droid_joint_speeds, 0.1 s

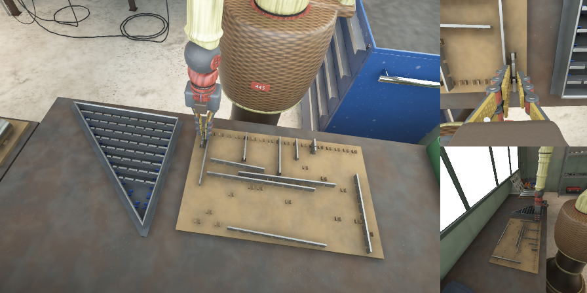R joints 22 16 57 102 2 5 -31, 371 -137 55, 0 0 -100, 13 -99 0, 12. Torso joints 388. Camera 856 15 714, -55 -11 -83, -26 97 4

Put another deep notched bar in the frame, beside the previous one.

[0.00, 0.00, 0.00, 0.00, -0.02, 0.00, 0.02, 1.00, 0.000]
